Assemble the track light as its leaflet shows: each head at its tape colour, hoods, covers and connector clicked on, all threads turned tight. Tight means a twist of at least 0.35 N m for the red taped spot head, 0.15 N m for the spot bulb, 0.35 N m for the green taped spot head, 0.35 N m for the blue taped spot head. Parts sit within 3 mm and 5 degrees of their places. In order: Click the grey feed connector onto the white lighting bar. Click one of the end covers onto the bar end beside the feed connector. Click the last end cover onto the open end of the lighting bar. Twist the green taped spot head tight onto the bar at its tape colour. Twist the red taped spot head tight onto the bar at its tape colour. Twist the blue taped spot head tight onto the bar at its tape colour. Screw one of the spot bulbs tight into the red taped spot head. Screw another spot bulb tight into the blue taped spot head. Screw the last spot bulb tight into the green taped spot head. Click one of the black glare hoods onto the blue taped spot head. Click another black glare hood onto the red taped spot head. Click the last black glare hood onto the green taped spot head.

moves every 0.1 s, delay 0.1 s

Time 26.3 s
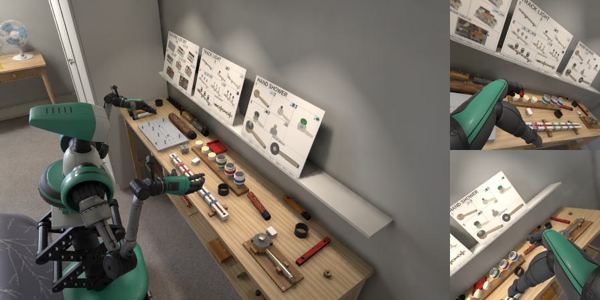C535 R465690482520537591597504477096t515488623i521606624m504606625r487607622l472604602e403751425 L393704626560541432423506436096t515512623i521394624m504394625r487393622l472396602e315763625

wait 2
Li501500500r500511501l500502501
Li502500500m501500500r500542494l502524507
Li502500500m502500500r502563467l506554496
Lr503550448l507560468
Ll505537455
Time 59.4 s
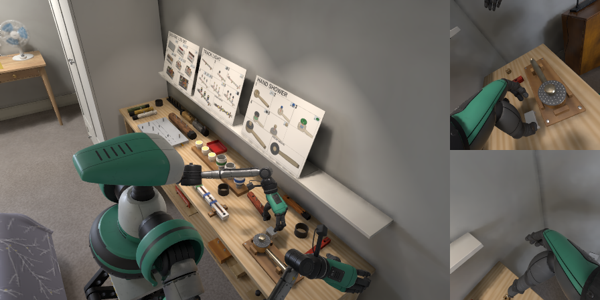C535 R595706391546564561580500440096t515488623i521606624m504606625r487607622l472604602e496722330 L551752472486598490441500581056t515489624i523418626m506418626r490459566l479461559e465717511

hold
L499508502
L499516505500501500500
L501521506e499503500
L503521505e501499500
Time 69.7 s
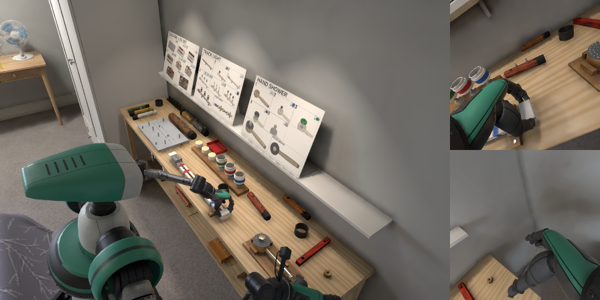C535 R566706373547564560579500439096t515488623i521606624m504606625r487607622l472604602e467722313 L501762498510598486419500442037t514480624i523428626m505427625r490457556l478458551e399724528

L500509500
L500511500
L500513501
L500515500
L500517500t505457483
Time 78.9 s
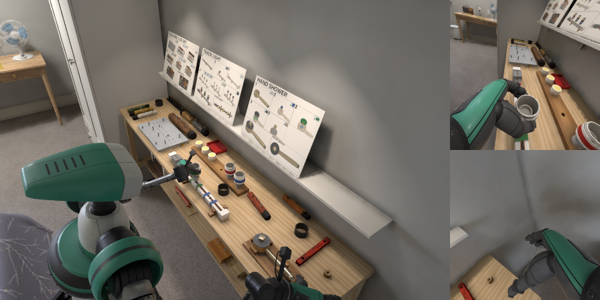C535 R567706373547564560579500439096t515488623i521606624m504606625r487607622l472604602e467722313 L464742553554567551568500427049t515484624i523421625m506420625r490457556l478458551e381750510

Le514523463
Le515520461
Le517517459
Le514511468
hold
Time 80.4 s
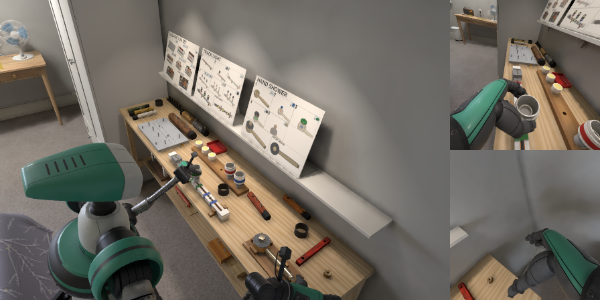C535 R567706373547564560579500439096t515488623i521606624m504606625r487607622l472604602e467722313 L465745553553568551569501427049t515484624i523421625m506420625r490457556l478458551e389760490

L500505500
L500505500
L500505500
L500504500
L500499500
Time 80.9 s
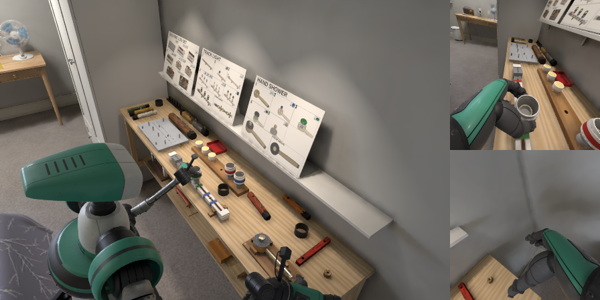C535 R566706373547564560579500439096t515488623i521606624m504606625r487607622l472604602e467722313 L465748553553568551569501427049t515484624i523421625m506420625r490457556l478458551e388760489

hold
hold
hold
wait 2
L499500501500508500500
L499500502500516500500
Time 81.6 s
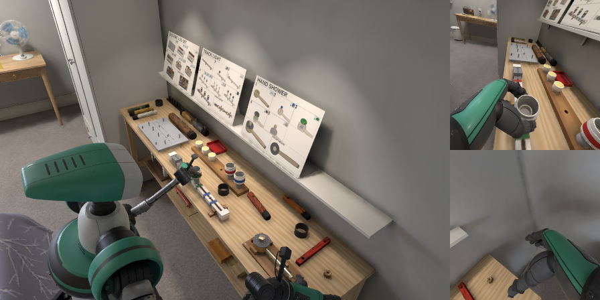C535 R567706373547564560579500439096t515488623i521606624m504606625r487607622l472604602e467722313 L465748553555568548565501424049t515484624i523421625m506420625r490457556l478458551e386760489

L498500502500519500500
L498500502500519500500
L499500502501518500500
L499500502501518500500e473496509
L499500502500519500500
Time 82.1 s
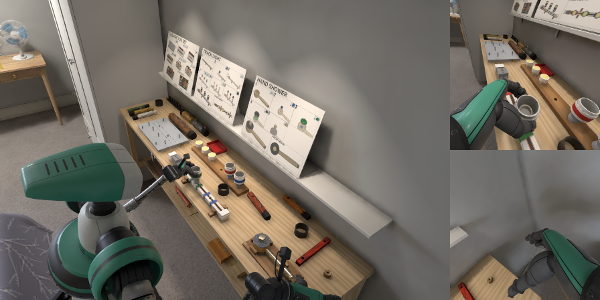C535 R567706373547564560579500439096t515488623i521606624m504606625r487607622l472604602e467722313 L465748553568568527535501406049t516484624i523421625m506420625r490457556l478458551e372760492

L499499502500519500500
L499500502500518500500
L499500502500518500500
L499500502500518500500t503457485
L500499502500519500500
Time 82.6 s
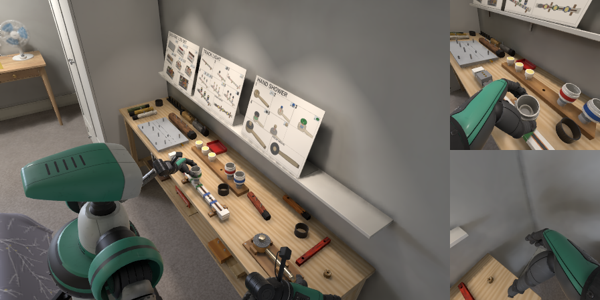C535 R567706373547564560579500439096t515488623i521606624m504606625r487607622l472604602e467722313 L464748554573569502501501400049t516484624i523421625m506420625r490457556l478458551e361756498

L500500502500519500500e480485516
L500500502501518500500
L500500502501518500500
L500499502500518500500
L500499502500518500500
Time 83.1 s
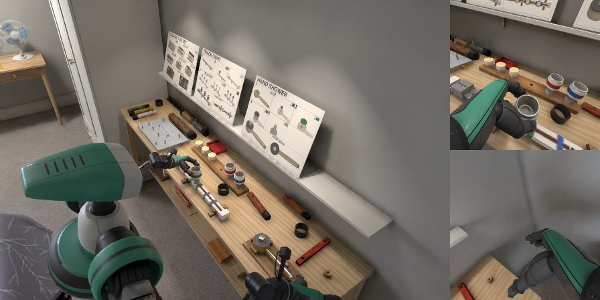C535 R567706373547564560579500439096t515488623i521606624m504606625r487607622l472604602e467722313 L464748554569569477467501406049t516484624i523421625m506420625r490457556l478458551e352747506

L500500502500519499500
L500499502500519499500
L500499502500518500500
L501499502500516500500
L500499502500515500500
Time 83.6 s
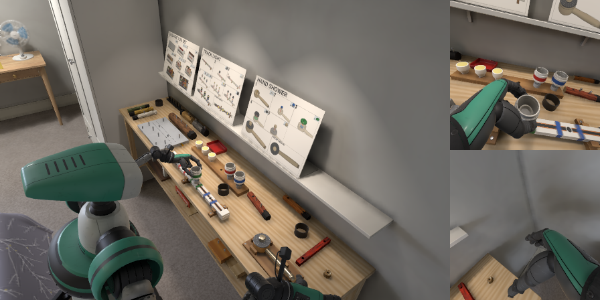C535 R567706373547564560579500439096t515488623i521606624m504606625r487607622l472604602e467722313 L464748554558569456438502422049t517485624i523421625m505420625r490457556l478458551e351740515

L500499501500515500500t500456485
L501499501500514500500
L500499501500511500500
L500499500500507500500
L500499500500506500500
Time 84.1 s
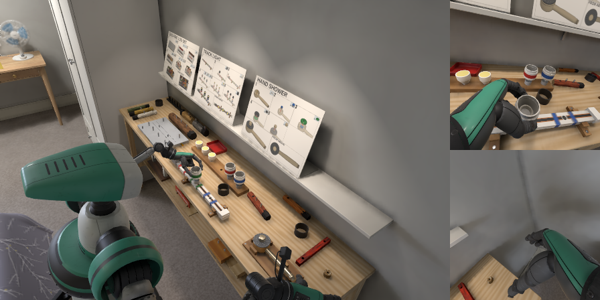C535 R567706373547564560579500439096t515488623i521606624m504606625r487607622l472604602e467722313 L465748554548568445423502436049t517485624i523421625m505420625r490457556l478458551e356738518

L500499500500506500500
L500499500500506500500
L500499500500506501500t498456485i500522496
L499499500500499500500
L499499499
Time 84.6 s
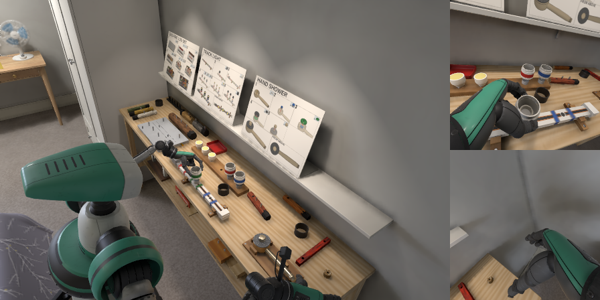C535 R567706373547564560579500439096t515488623i521606624m504606625r487607622l472604602e467722313 L465748554546569444421503439049t518486625i524422625m505421624r490457556l478458551e357738519

Lt496455484m501521494
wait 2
Lt496474494i499512498m500512497
L500498499t500498500i500501500m500501500
L500497499t500501500i500499500m500499500
L499495500500501500500t500501500i500499500m500499500
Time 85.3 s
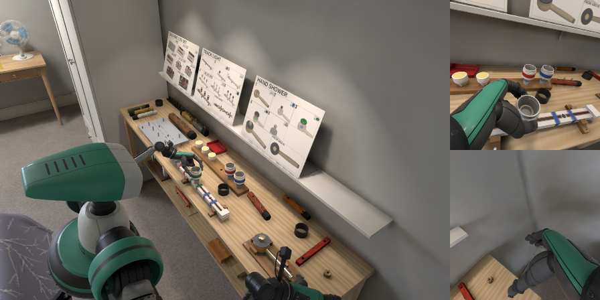C535 R567706373547564560579500439096t515488623i521606624m504606625r487607622l472604602e467722313 L465748554546569444422502438052t518487625i524420625m505420625r490457556l478458551e357738519

L496487504500498500500t500501500i500498500m500498500
L493478508499495499500t500502500i500498500m500498500
L496474507499489499500t500508499i500493500m500493500r500502502l500501501
L502475504499484499500t499509499i500490500m501490500r500501504l501502505
L510480503499482498500t498505500i500494500m501493500l500501504
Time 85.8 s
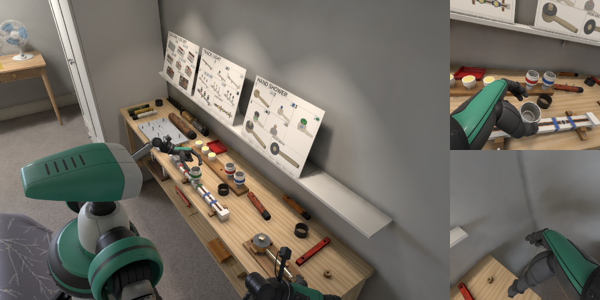C535 R567706373547564560579500439096t515488623i521606624m504606625r487607622l472604602e467722313 L463738557554568449430502429064t517493624i524415625m505414625r490458557l478459552e354735520

L518486504499482498500i500499500m501499500r500501506l501502504
L522493506498482499500t499499500l501502503
L524499506498481499500t499499500r500501505l501501503
L525503506499481498500r500500502
L525504506499481498500r500500502l500500501
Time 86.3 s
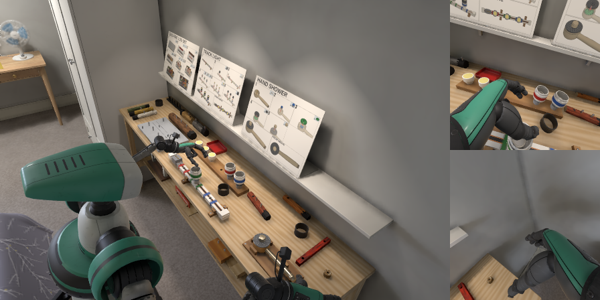C535 R567706373547564560579500439096t515488623i521606624m504606625r487607622l472604602e467722313 L475734560569565469458502409070t515496624i524411625m507411625r490460565l479461558e360737521

L525505505499481498500l500500501
L525507505499481498500
L525508505499481499500
L525509504499482499500
L524511503499485499500
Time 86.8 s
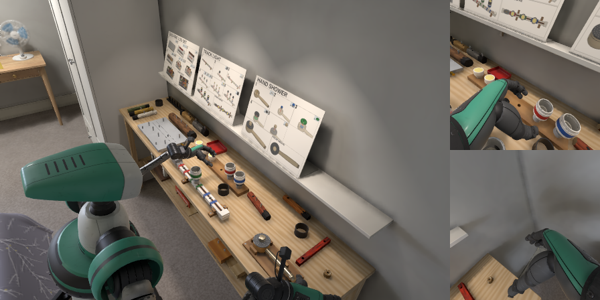C535 R567706373547564560579500439096t515488623i521606624m504606625r487607622l472604602e467722313 L488737565578562494492501400069t515496624i524411625m507411625r490460566l479461559e378745516

L521513501499490499500
L512509500500495500500
L504503499500498500500
hold
L499500500
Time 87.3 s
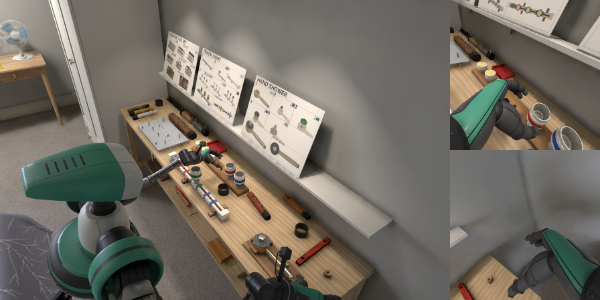C535 R567706373547564560579500439096t515488623i521606624m504606625r487607622l472604602e467722313 L496741565579562503505500400069t515496624i524411625m507411625r490460566l479461559e385747513

hold
hold
L506506500
L513513501
L517516501500499500500
L518515500
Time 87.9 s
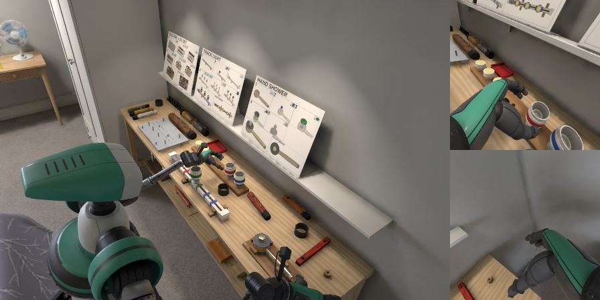C535 R567706373547564560579500439096t515488623i521606624m504606625r487607622l472604602e467722313 L499745566579562503505500400069t515496624i524411625m507411625r490460566l479461559e389747512

L517513501501499500500
L515511501
L512510500
L509508500
L506504500
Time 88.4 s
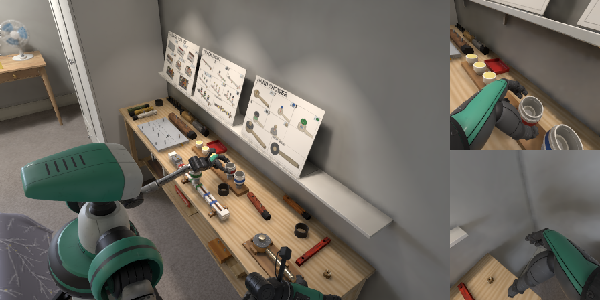C535 R567706373547564560579500439096t515488623i521606624m504606625r487607622l472604602e467722313 L507752566578562505506500400069t515496624i524411625m507411625r490460566l479461559e395747510

hold
hold
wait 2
Lt500497500i500503500m500503500
Lt500491500i500508500m500508500
Lt500488500i500512500m500512500
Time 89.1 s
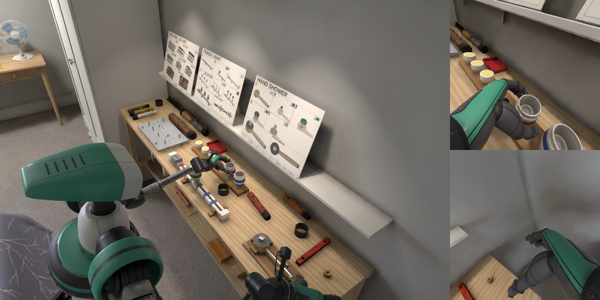C535 R567706373547564560579500439096t515488623i521606624m504606625r487607622l472604602e467722313 L508752566579562505506500400063t515492624i524415625m507414625r490460566l479461559e396747509

Lt500488500i500512500m500512500
Lt500501500i500503500m500504500
Lt501484498i499506499m499505498r500500499l500499499
Lt503466492i498513497m499512496r500500497l501499498
Lt504455486i498520496m499519494l501500497
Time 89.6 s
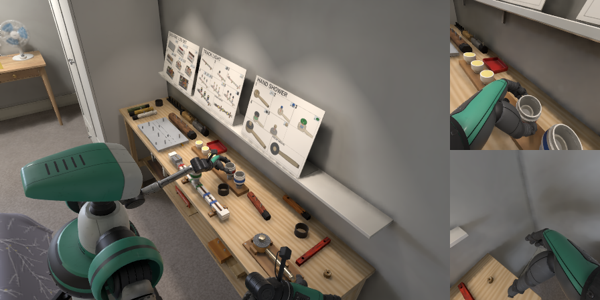C535 R567706373547564560579500439096t515488623i521606624m504606625r487607622l472604602e467722313 L508752566579562505506500400051t515487624i524421625m506420625r490460565l479461558e396747510

L499497500r500500497l501500497
L496488503500498498500t503456486i498524495m500523494r500500497
L493479506500495495500r500500497l500500498
L486480511501491493500m500523493r500500497l500500498e494502500
L479486516502488491500
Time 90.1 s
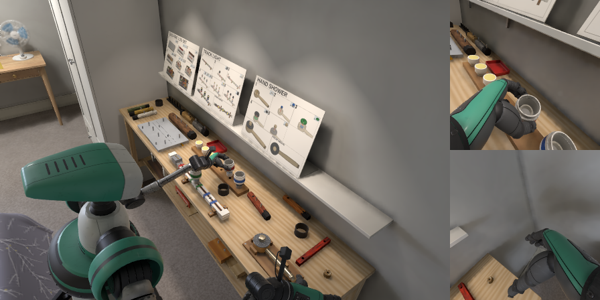C535 R567706373547564560579500439096t515488623i521606624m504606625r487607622l472604602e467722313 L505746569581557511513500401050t514486624i524422625m507420625r490460560l479461554e394747510

L475489520502486490500t505456485r500499497l500499498
L473490520502485491500
L469491517502484492500
L466491514502483494500t506456485r499499499l500499499
L463491510502483496500e491507491
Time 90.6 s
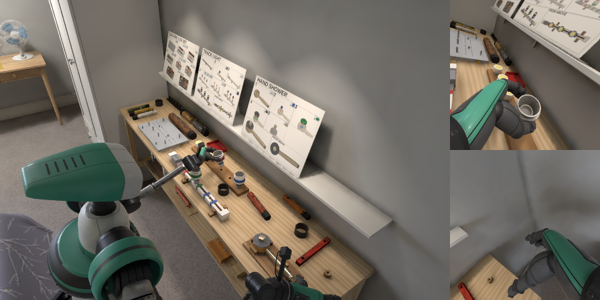C535 R567706373547564560579500439096t515488623i521606624m504606625r487607622l472604602e467722313 L489740580582543537541500409050t514486624i524422625m507420625r490459557l479459552e390752505

L461492506502482498500e491506492
L460492503501482499500r500499499l500499499e493506492
L461492501499482501500e496505492
L461493499497482503500e499504494
L462494498496483504500e501502496
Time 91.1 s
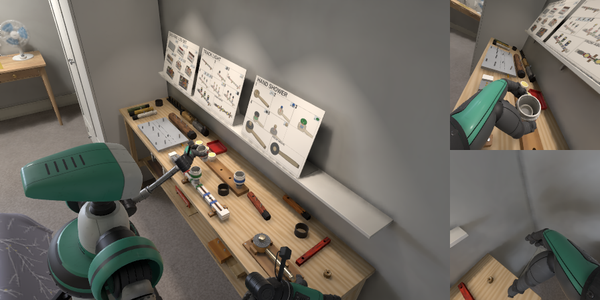C535 R567706373547564560579500439096t515488623i521606624m504606625r487607622l472604602e467721313 L467736583566543561568500427050t515486624i524422625m507420625r490458556l478458551e386755501

L464496498495483505500e503501498
L465497498494484505500
L467501498492485506500
L471507499491486506500
L481515500492489505500
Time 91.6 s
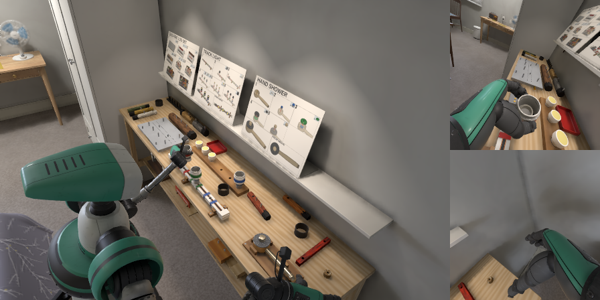C535 R567706373547564560579500439096t515488623i521606624m504606625r487607622l472604602e467722313 L448737582542556571586500449050t515486624i524422625m507421625r490458556l478458551e388755500

L491520500494493504500
L497514500497496502500
hold
hold
hold
L500500499
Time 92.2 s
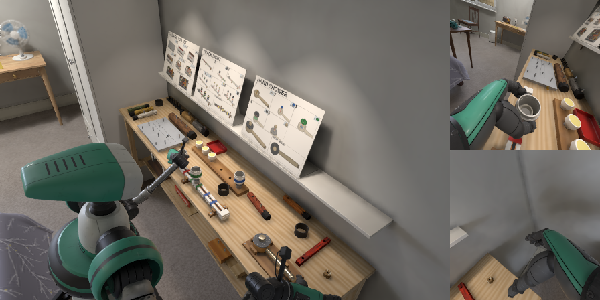C535 R567706373547564560579500439096t515488623i521606624m504606625r487607622l472604602e467722313 L445743582535562571589500455050t515486624i524422625m507421625r490458556l478458551e389756498

L501502500499500500500
L502503500499500501500
L502504500499500501500
L501504500498500501500
L500504500
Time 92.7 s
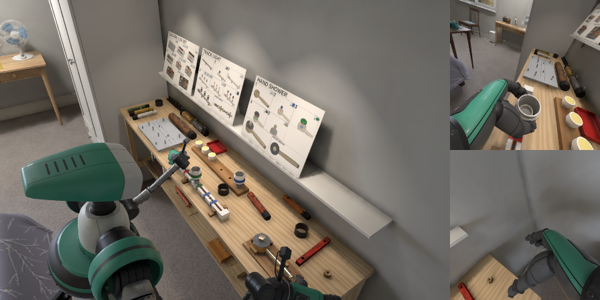C535 R567706373547564560579500439096t515488623i521606624m504606625r487607622l472604602e467722313 L446745582534564569589501455050t515486624i524422625m507421625r490458556l478458551e389756498

L500504500499500500500
L500505500499500500500
L500505500
L500505500e497500502
L500504500
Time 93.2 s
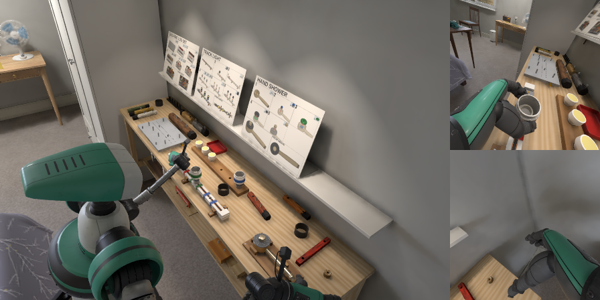C535 R567707373547564560579500439096t515488623i521606624m504606625r487607622l472604602e467722313 L446748582534565568589500455050t515485624i524421625m507420625r490458556l478458551e389756498

L500504499
L500505499t507456485r500499499
L500499500
hold
L501499500
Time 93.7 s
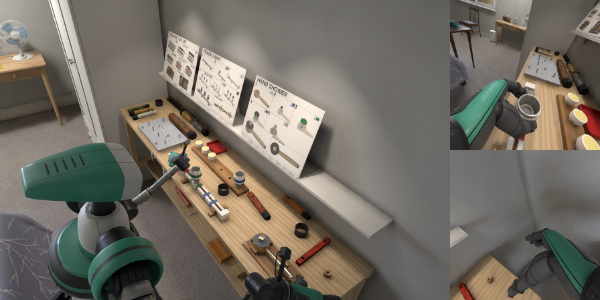C535 R567706373547564560579500439096t515488623i521606624m504606625r487607622l472604602e467722313 L446748582534565568589500455050t516486624i524421625m507420625r490457556l478458551e388756498

hold
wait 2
L500500500500508500500
L499500501500516500500
L498500501499519500500
L498500501499519500500
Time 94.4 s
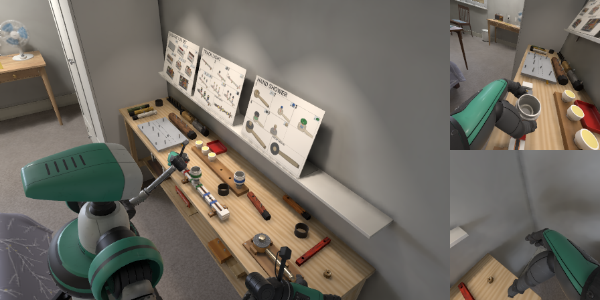C535 R566706373547564560579500439096t515488623i521606624m504606625r487607622l472604602e467722313 L445748582543565563582501443050t516485624i524421625m507420625r490457556l478458551e381757497

L499500501500518499500
L499500502500518499500e471498501
L499500502500519500500
L499500502500519500500
L499500502500519499500
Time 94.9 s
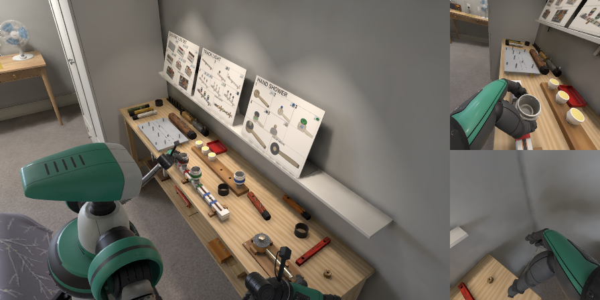C535 R566706373547564560579500439096t515488623i521606624m504606625r487607622l472604602e467721313 L445748583562565544557501418050t516485624i524421625m507420625r490457556l478458551e366756498

L500500502500518499500
L500500502500518500500
L500500502499519500500
L500500502499519500500t504456485e476487511
L500500502500518499500
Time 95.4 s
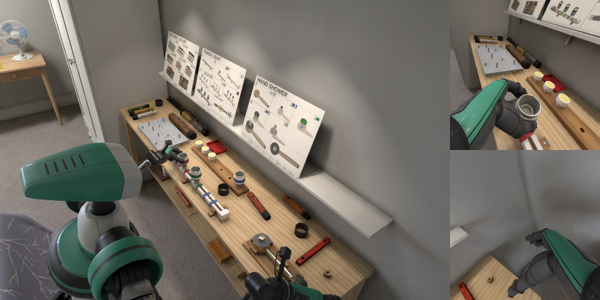C535 R566706373547564560579500439096t515488623i521606624m504606625r487607622l472604602e467722313 L445748583573565519525500403050t516485624i524421625m507420625r490457556l478458551e354751501

L500500502500518499500
L501500502499518500500
L501500502499519500500
L501500502500519500500
L501500502500518500500
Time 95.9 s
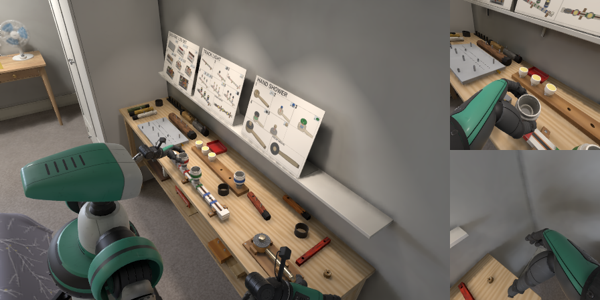C535 R566706373547564560579500439096t515488623i521606624m504606625r487607622l472604602e467722313 L445748583576565493491500400050t516486624i524421625m507421625r490457556l478458551e345742509

L501500502500518500500e494482515
L501500502500517499500
L501500501499515499500
L502500501499514500500
L502499501500514501500
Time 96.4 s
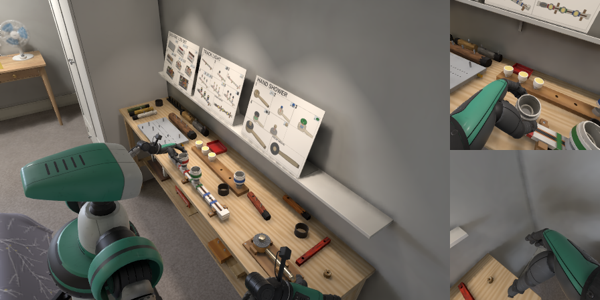C535 R566706373547564560579500439096t515488623i521606624m504606625r487607622l472604602e467722313 L445749583571564471462500408050t517486624i524422625m506421625r490457556l478458551e345736515

L501499501500511500500
L501499500499507500500
L501499500499506500500
L501499500500506500500t502455485
L501499500500506500500
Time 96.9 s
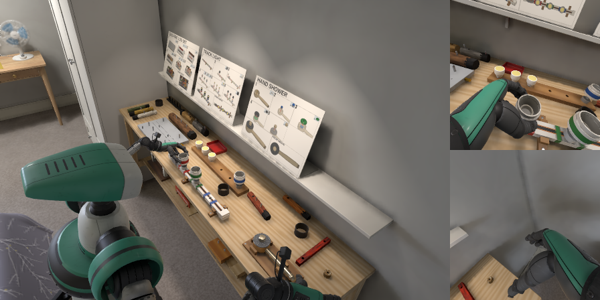C535 R566706373547564560579500439096t515488623i521606624m504606625r487607622l472604602e467722313 L445749584566564461448501414050t518486625i524422625m506422624r490457556l478458551e348735518

L501499499499506501500
L501499499499506501500t500455484m500520494
L500499500500500500500
hold
hold
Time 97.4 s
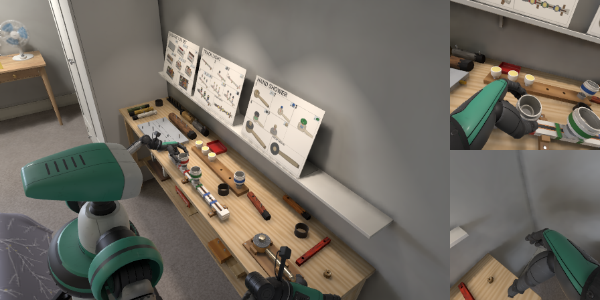C535 R567706373547564560579500439096t515488623i521606624m504606625r487607622l472604602e467722313 L445749584565564459446501416050t518487625i524422625m506422624r490457556l478458551e349734519

Lt499455485i498522495m500519495
hold
Lt499459488i498520496m500517496
Lt499480497i499509499m500508499
Lt501500500i501500500m500501500
L500498499t500501500i500499500m500499500
L500497499t500501500i500498500m500498500
